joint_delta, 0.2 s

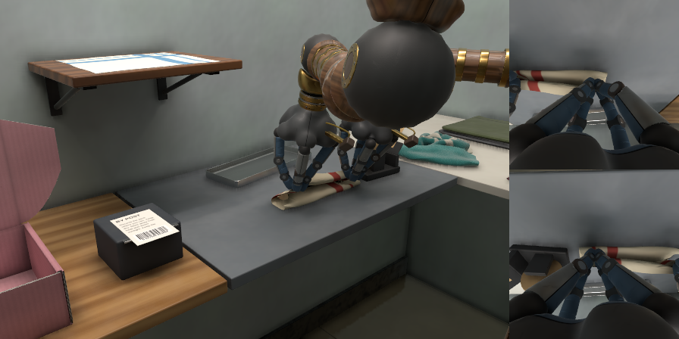R joints -16 -14 -15 106 -11 -78 -15, 444 -40 49, 27 1 -96, 67 71 19, 0, tips 0 -7 182, 8 3 183, 0 13 182, -12 -1 182. L joints -68 -22 35 111 5 -83 -9, 455 142 66, 22 0 -98, -69 71 -15, 0, tips 0 9 181, 10 1 184, 0 -8 182, -13 4 181. Torso joints 612. Base. Camera -232 771 432, 75 -56 -34, -60 -80 -1

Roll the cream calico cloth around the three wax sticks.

R495476493496476539524499t500531482i458498472m500461471r539501471 L509458437499457576563500t500472481i455499470m500539472r538496473 B500500500
